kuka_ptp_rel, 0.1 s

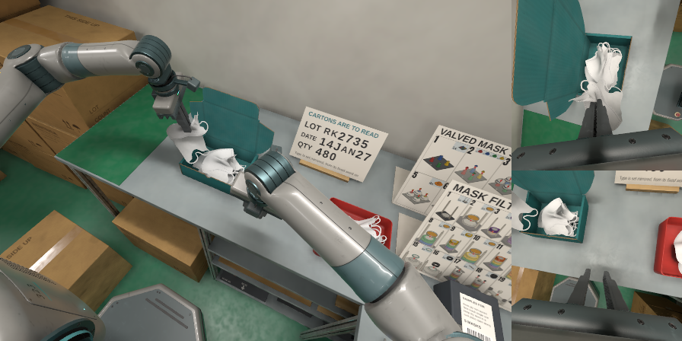R joints 108 59 -96 131 95 -79 67, 500 -246 161, 20 15 -97, 9 -99 -14, 31. L joints 95 25 -77 100 86 -98 6, 635 74 195, 21 -4 -98, -91 -37 -18, 2. Torso joints 658. Base. Camera 213 -359 750, 55 23 -80, 47 -88 7

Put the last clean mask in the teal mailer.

L: PTP_REL {A1 -0.52, A2 -2.51, A3 -0.74, A4 -2.32, A5 -1.58, A6 1.08, A7 -3.43}
L: GRIP(5.4)
